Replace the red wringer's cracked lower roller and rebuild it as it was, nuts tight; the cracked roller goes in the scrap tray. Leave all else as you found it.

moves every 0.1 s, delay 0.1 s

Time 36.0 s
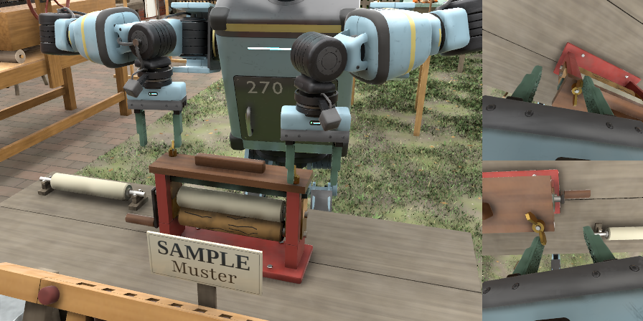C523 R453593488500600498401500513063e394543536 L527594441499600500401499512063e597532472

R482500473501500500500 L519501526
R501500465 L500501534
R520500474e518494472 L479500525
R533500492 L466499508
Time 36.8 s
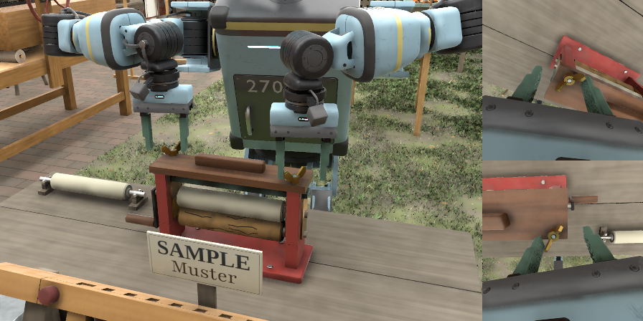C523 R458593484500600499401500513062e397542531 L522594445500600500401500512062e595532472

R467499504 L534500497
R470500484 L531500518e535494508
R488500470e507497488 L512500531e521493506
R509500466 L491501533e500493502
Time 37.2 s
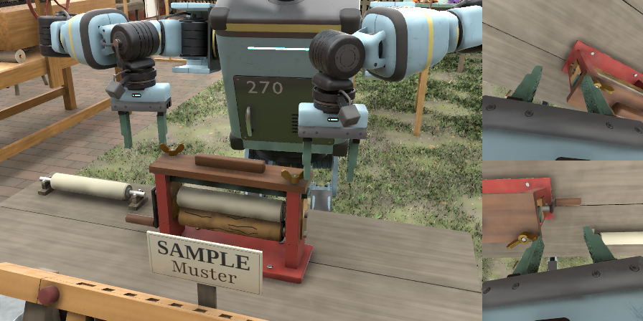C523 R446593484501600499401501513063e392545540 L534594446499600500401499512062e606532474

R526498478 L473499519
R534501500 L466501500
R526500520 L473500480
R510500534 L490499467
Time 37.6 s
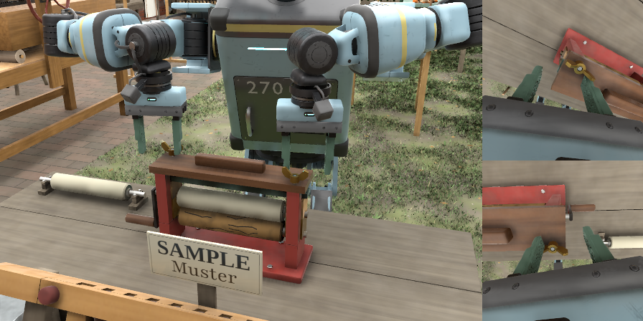C523 R457593478500600499401500513062e398543529 L523594451500600500401500512062e600530473

R488500531 L513499470
R471500518e481502531 L530499483
R467500496e489500520 L533500505
R474499477 L526500524
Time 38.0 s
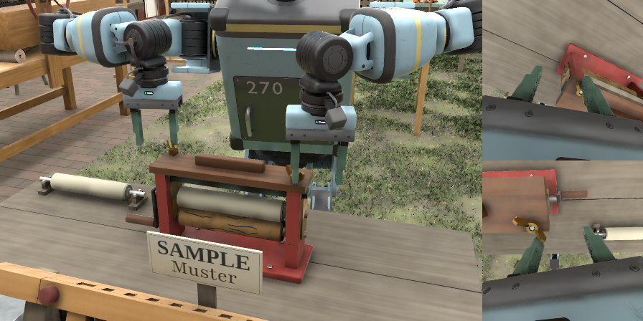C523 R450593488500600498401501513063e393543538 L530593441500600500401500512063e599532473

R495500467 L505501532
R516501469 L484501530
R529500486 L469500513
R532499507 L466499492
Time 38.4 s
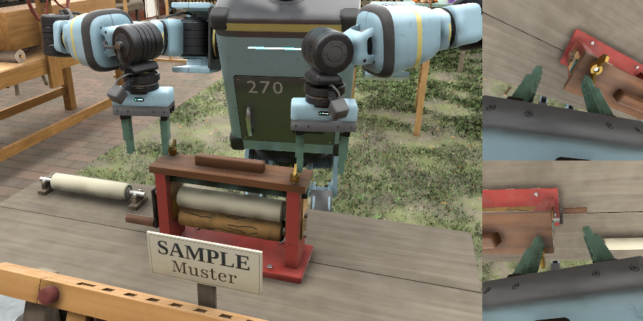C523 R451593476500600499401500513062e396543533 L529593453500600499401500512062e606531474

R521499526 L479499475
R502500535e487498519 L498499466
R481500528e482499529 L520500474e510501501
R468499511 L534500490
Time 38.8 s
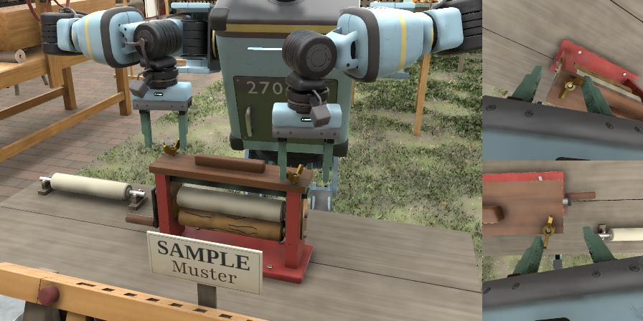C523 R456593487500600498401500513063e396542533 L523594443500600500401500512063e595532472

R470499488 L531499512
R481501471 L520501530
R503500467 L497500532
R522500474 L477500525
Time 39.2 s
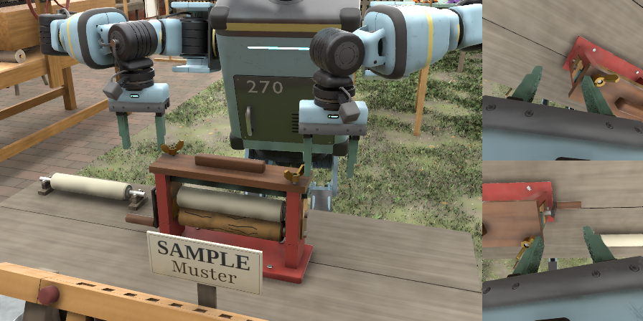C523 R446592480500600499401501513062e393544538 L534593449499600500401500512062e607531475

R532500494 L466500505
R530500514e507494491 L469500486
R512500527 L488499474
R495500528 L506500473
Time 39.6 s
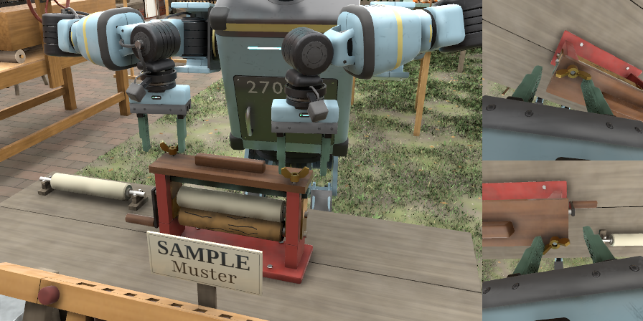C523 R458592480500600499401500512062e398542529 L522593449500600500401500512062e597531473

R502503508 L499503493
R516506486500500500478 L484506513500500500478
R515506484 L485506514e490498500
L495504505e496496501
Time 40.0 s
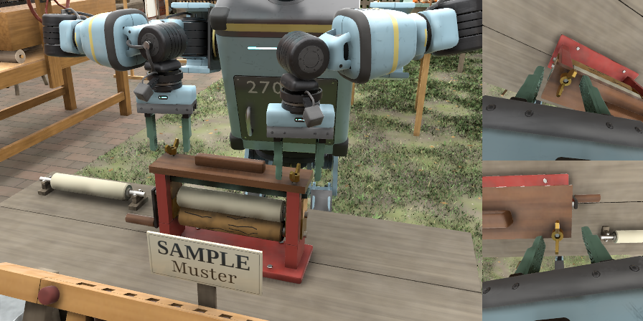C523 R461594482500600499401500513051e398543530 L519595448500600501401500512050e594533472

R500501500 Le500499500
hold
hold
R500501500501500500460 L500502499500500500460
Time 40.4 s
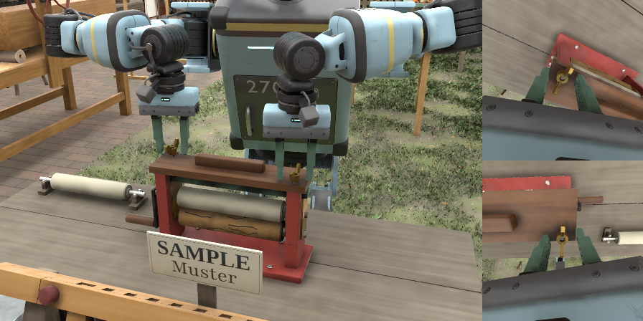C523 R461594481500600498401500513040e399543528 L519595448500600500401500512040e593532472

hold
hold
R500500500
hold
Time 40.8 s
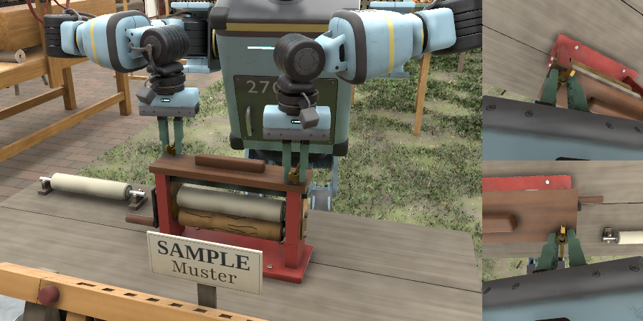C523 R461594481500600499401500513015e399543528 L519595448500600500401500512015e593532472

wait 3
R496487499 L502484501
R489478498500501500500 L506473501500501500500
R469491496499503500500 L524486504500503500500
R453513493500504500500 L542510506500505500500
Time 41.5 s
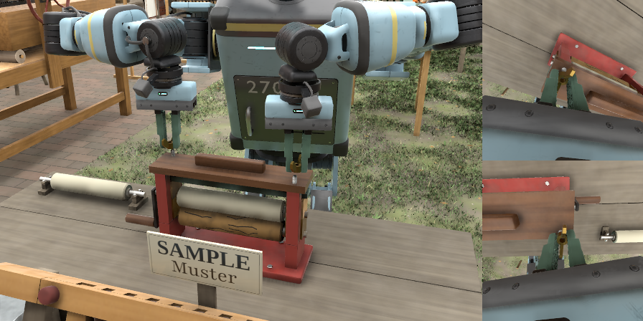C523 R459590480500600499401500513015e399541529 L520589448500600500401500513015e594529473

R445525491500504500500e481513528 L550527506501505500500
R445526490500504500500e484512526 L551536506501504500500
R444526491500504500500e487513523 L551539506501504500500e545516510
R444526492500504501500e490512519 L550539507500504500500
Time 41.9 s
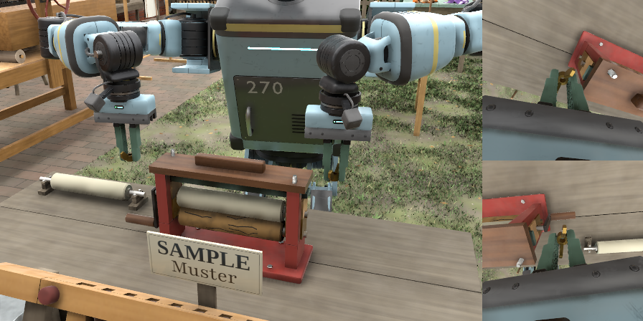C523 R437598477501600499402501519015e391546540 L540599451499600500402499519015e614534476

R446529492500504501500e493510515 L549539507500504500500
R449533492500504500500e495511511 L550540506500504500500
R456540493499505500500e497513507 L550539506500504500500
R465549495499504501500e499516502 L550541507500504499500
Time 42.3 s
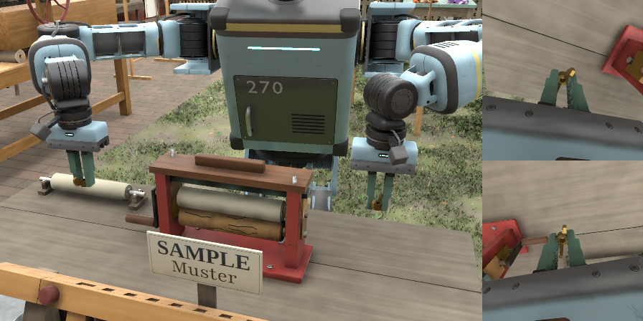C523 R413611473501600499403501525015e388551547 L562616453499600500403499525015e632542483

R477553496499503501500 L544541505500504499500
R489555498500503500500 L537545505500503500500
R496545499500503500500 L523539502500502500500
R500533500 L510532501500502500500
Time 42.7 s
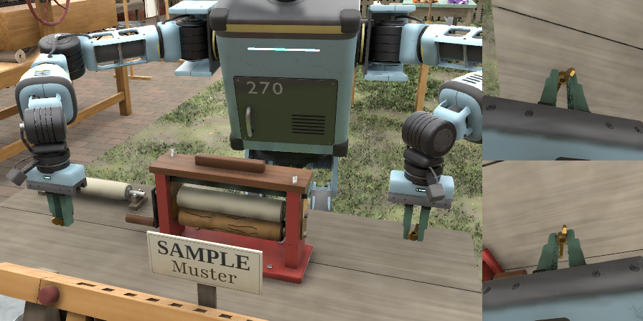C523 R402633472500600499405501530015e389559546 L581634456500600500405500531015e645551491

R501522500 L502523500
R501515500 L501515500
R500507500 L500507500
R500502500
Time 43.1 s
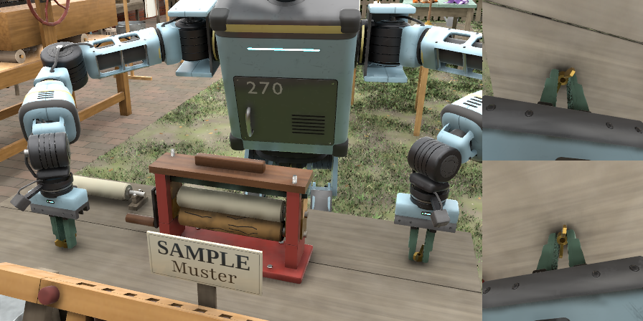C523 R402644471500600499405501532015e390564544 L584645456500600500406500533015e645556491

hold
hold
R500501500500500500520 L500501500500500500520
Le499496499
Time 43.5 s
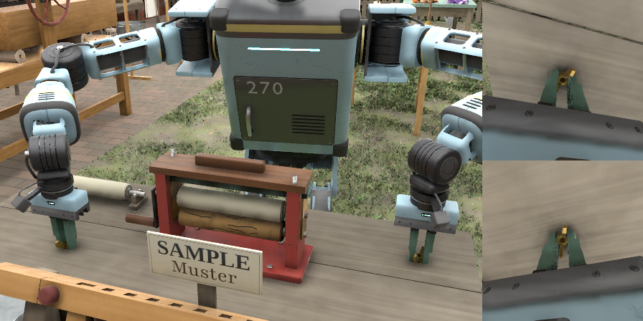C523 R402645471500600499405501532015e390564544 L584645456500600500405500533015e645556491

hold
hold
R500493500500499500527 L499492500500501500511
R500479500500498500500 L499477500500502500500
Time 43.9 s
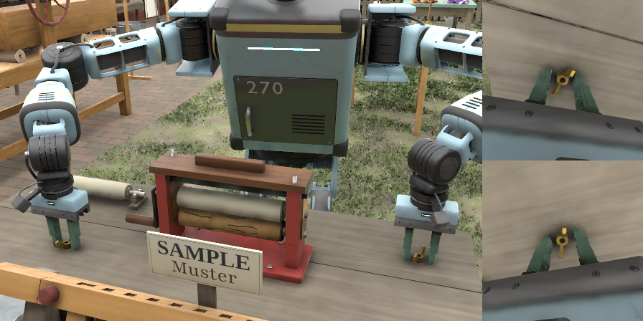C523 R402645472500600499405500532042e390564544 L584645456500600500406500533042e644555491

R504464503500490500500e495483508 L494460501500507500500
R511454511500477500500 L486449502501514500500
R516449517500468500500 L472448503501520500500
R519448521500464500500 L458454504500524500500
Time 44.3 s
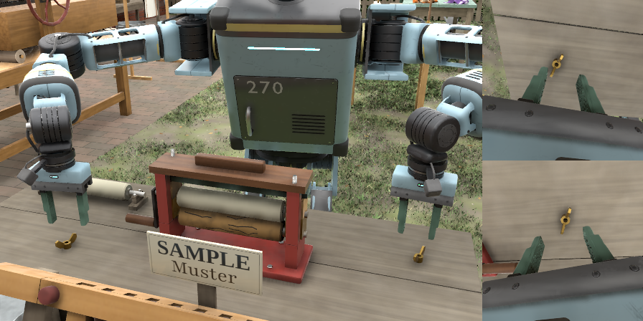C523 R405628475500600499400500509062e388558548 L580627456500600500412500547046e646549492

R520449523501463500500 L448462504500525500500e465479476
R521449523501462500500 L444467505500525500500e460480475
R522448523500462500500 L443468505500524500500e457481477
R522448524500463500500 L443469505500524500500e453483479
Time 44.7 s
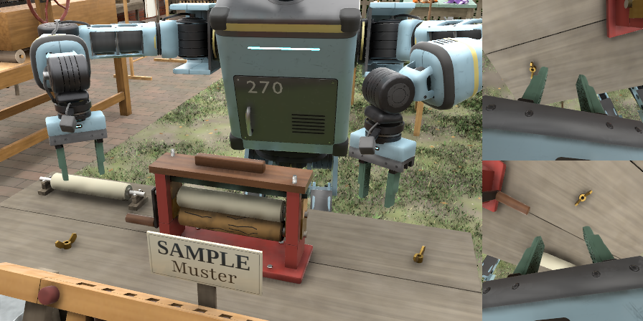C523 R414606485500600499411499454062e385551556 L557611459500600500435500576046e632540483

R522447523500463500500 L442468504500524500500e451483482
R521451522501463500500e500490503 L443470505500524500500e450485486
R517464518501467500500e500489501 L443470505500524501500e448486490
R512487513501473500500e500493502 L443470505500524500500e446488493
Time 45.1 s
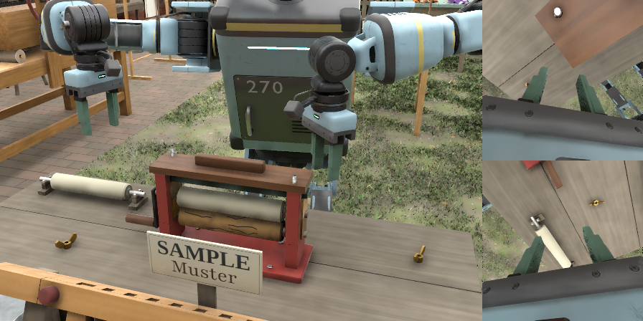C523 R423584494500600498448498415062e384546560 L532597461500600500467500594046e611533475

R507500507500482500500 L442468504500524500500e445488497
R502503503501492500500 L442469505500524501500e445489501
L442469505500524501500
L444470505499524500500
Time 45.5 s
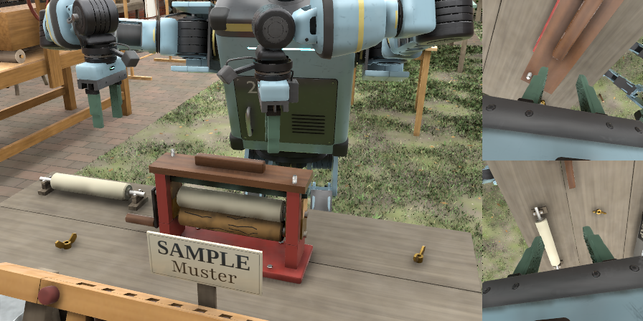C523 R425583497500600499468499405062e384544561 L506583463500600500503500600046e587528473

L454483504499521500500
L471503503500516501500
L487513500500510501500
R501500499 L497509499
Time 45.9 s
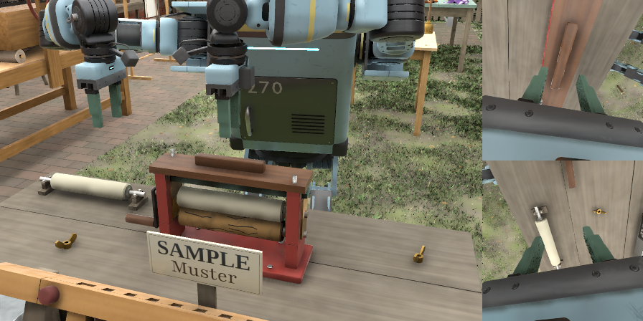C523 R425583497500600499468499405062e384544561 L489579465500600501531500595046e567527477

hold
L500500500500500500500
hold
hold
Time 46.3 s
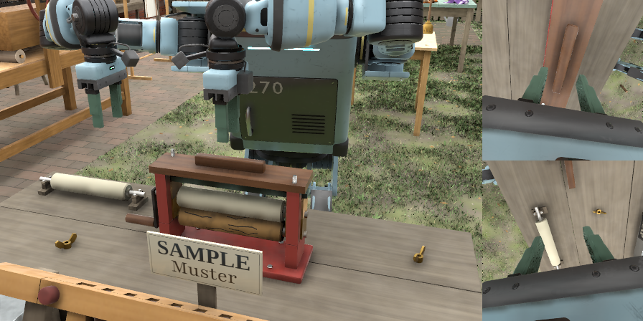C523 R425583497500600499468499405062e384544561 L489581465500600500533500595046e566528476

L501512500
L501523501
L500529501
L499528500
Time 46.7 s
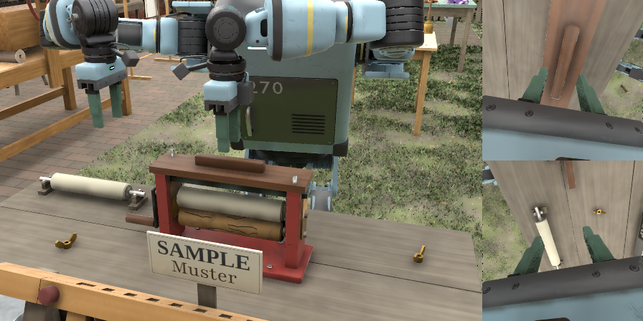C523 R425583497500600499468499405062e384544561 L489587465500600500533500594046e567531476

L500523500
L500515501500500500460
L501508500500500500460
L500504500500500500462
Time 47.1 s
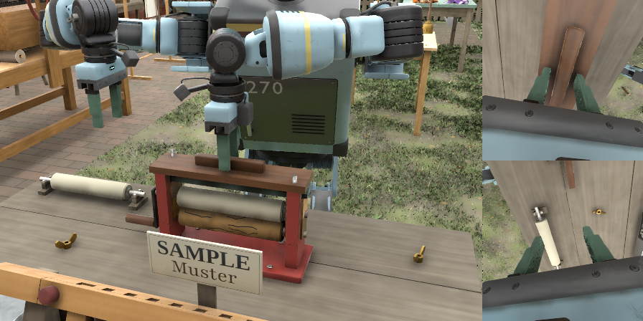C523 R425583497500600499468499405062e384544561 L489596466500600500533500595030e567536474

hold
hold
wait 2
R507490496 L500485500
R517481491 L501468500500498500500e502481504
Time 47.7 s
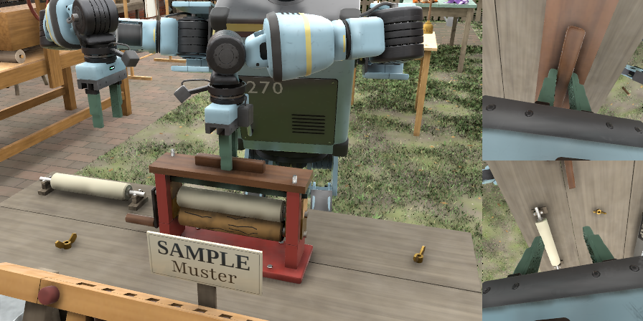C523 R426583497500600499468499405062e384544561 L489596466500600500533500595019e567536474

R534485483 L505451497500491500500e505472507
R548496476 L513446494500482500500e512470507
R555502472500500500500 L532461486500473500500
R556501471e528488450 L548479478500468501500
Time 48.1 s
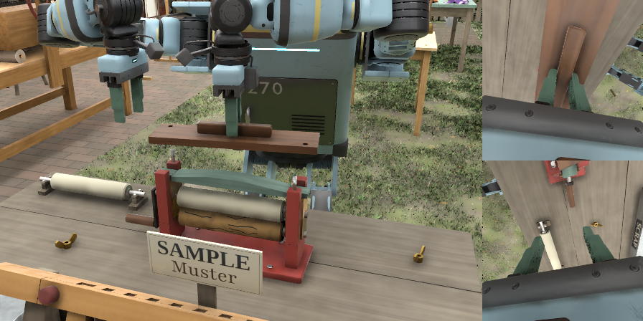C523 R442578489500600499468499405062e389540547 L493576464500600500514500599019e569526476

R556502471e532488452 L557503475501469500500
R556500471 L558515475500472500500
R555502472 L557521475500474500500
R555503472 L556523475501475499500
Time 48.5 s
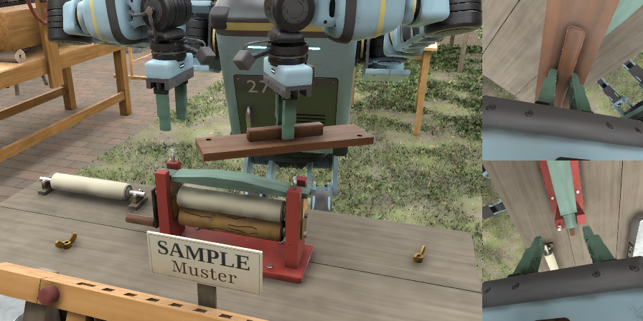C523 R466578476500600499468499405062e403535525 L518578453499600500468500595019e590524475

R554503473e545496463 L554526476500474499500
R549505475e543496470 L550533478500472500500
R533513484 L540544482500474500500
R515520493 L529553487500476499500e519521500
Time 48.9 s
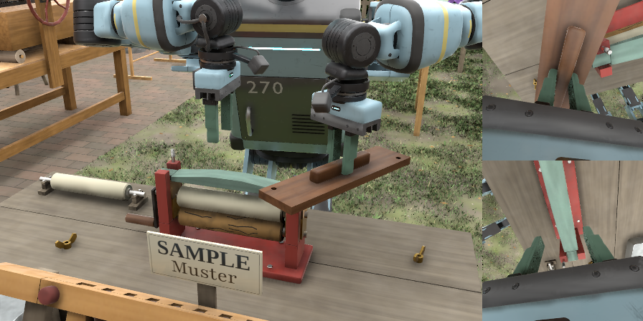C523 R489580465500600499468499405062e423533509 L541591442499600500433499574019e610531475

R503515498 L515561493500479499500e507524497
R499505500 L505563497500481500500e500528495
L501563499500483500500e494530494
L501562500500484500500e490529494
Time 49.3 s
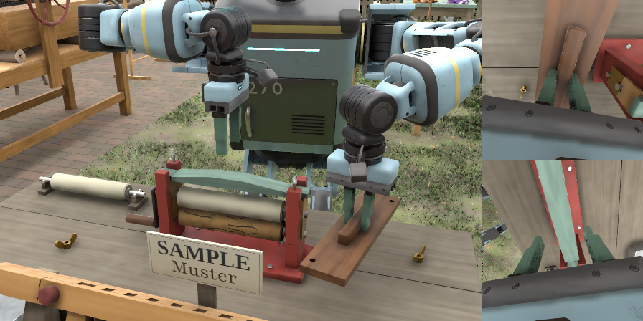C523 R491585464500600499468499405062e426536506 L546618439499600501413499550019e614542474

L500551501500486499500
L499536500499490500500
L499524500499495500500
R500500500 L500515501
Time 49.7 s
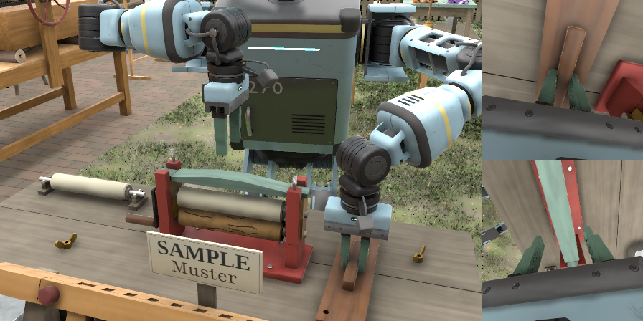C523 R491585464500600499468499405062e426536506 L546639439500600500406499533019e611552472

L500507500
hold
hold
R500514500
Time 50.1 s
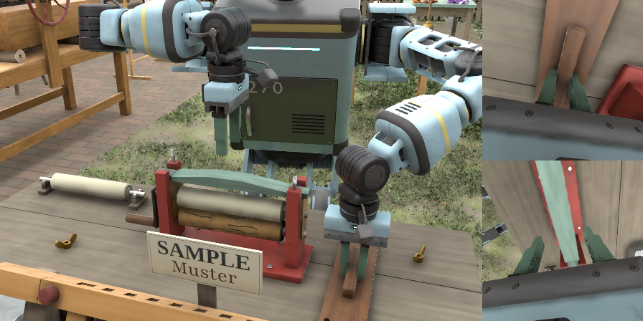C523 R491585464500600499468499405062e426536506 L546642439500600500405500533019e610555472

R501528500
R501536500
R500536500
R500529500e499511499
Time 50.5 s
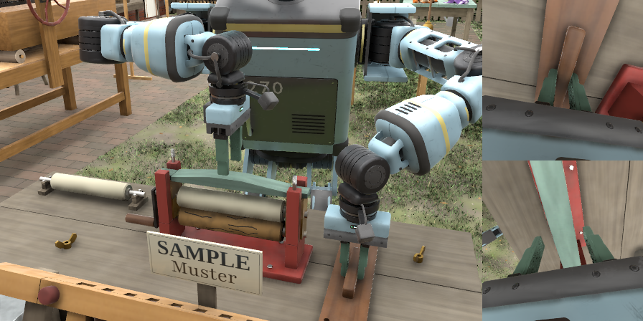C523 R491597464500600499468499405062e426542506 L546642439500600500405500533019e610555472

R500519500500500500460
R500509500500500500460
R500504500500500500460
R500500500500500500460
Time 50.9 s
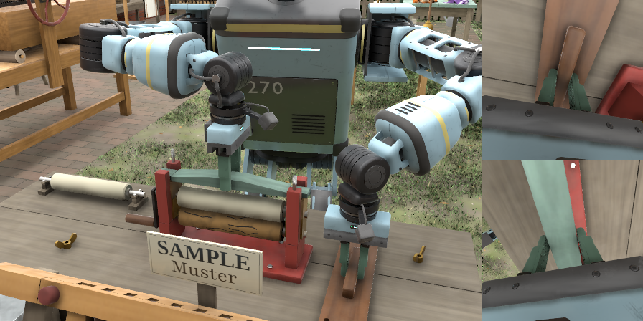C523 R491605464500600499468499405040e425545505 L546642439500600500405500533019e610555472

R500500500500500500490
R500500500500500500490
R500500500500500500490
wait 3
R500486500 L500501500500500500516
R500471501 L500499500500500500529
R499456505 L500488500
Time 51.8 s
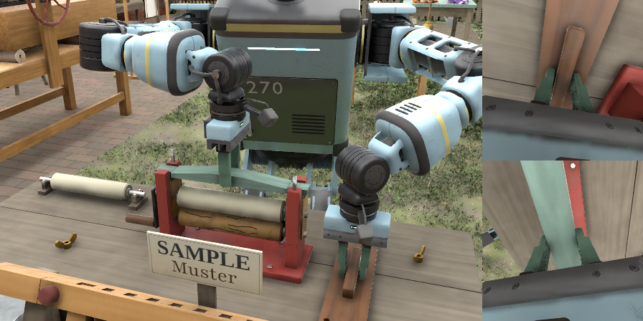C523 R491601464500600499468499405039e425545505 L546642439500600500405500533033e610555472

R498452513 L501473501
R495462530e486478513 L505460505
R492481547e477485518 L509452509
R491502555e475497518 L512448512
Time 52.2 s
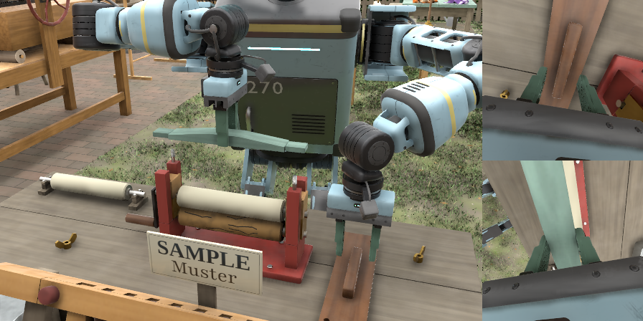C523 R489584474500600499468499405039e422536509 L548629441500600500405500533048e613549473

R491518555e476508516 L515447513
R492533549e480513513 L516447514501500500500
R493542542 L516448514
R495550530 L516449514
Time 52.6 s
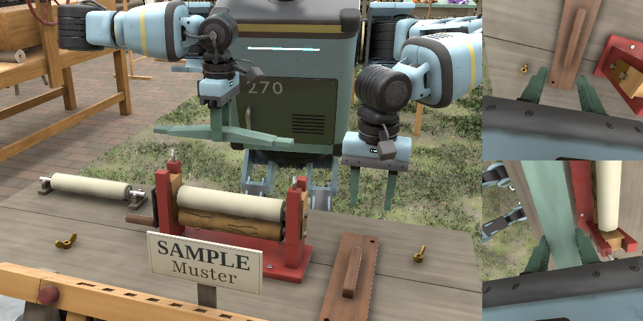C523 R486594496500600498468499405039e412537516 L554605446500600500405500533048e623538478

R497556519 L515454513501500500500e516478515
R499559509 L512473510e511485511
R500559503 L508492507e509498506
R500558500 L504501503e504501502
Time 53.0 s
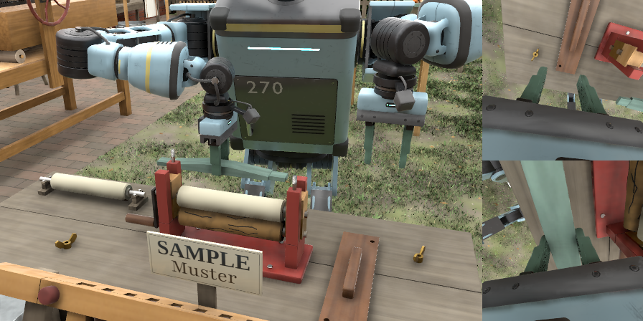C523 R484618503500600499468499405039e409550516 L560590451500600500405500533048e630529485

R500555500 Le500500500
R500543500 L500500500
R500530501
R500519500
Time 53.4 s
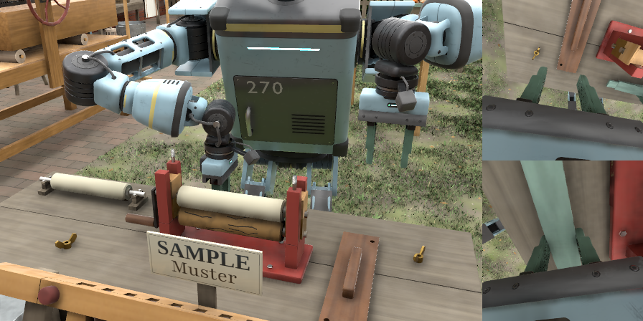C523 R484640503500600499468499405039e411564516 L561590452500600500405500533048e631530485

R500513500
R500507500
hold
hold
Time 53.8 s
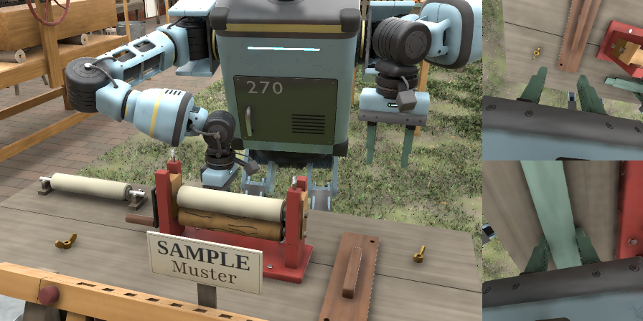C523 R484645503500600499468499405039e412568516 L561590452500600500405500533048e632530485

R500500500500500500516 L494490500
R500498500500500500510 L485481501
R500486500500502500500 L467486502
R500471499500505500500e497482499 L452496502
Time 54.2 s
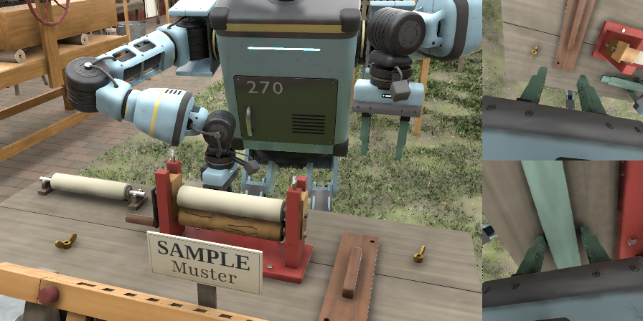C523 R485644503500600499468499405050e412568516 L556585452500600500405499532048e629528484

R500457499500512500500e496474499 L445501503
R500447499500520500500e495471501 L444502503499500500500
R500441500500524500500e495469502 L446505503
R499440500501525500500e496467503 L452508503
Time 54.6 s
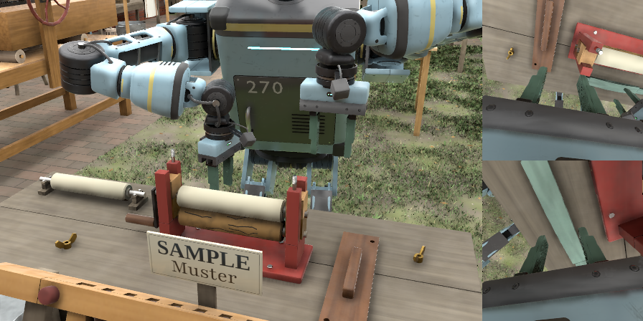C523 R485624502500600499447499415049e410558516 L533586453500600500405500533048e610525477

R497441497501526500500e496467505 L469515502
R494442492500528500500e495468508 L486518500
R486449483500533500500e491472513 L497514499
R476457473500538500500e489478516
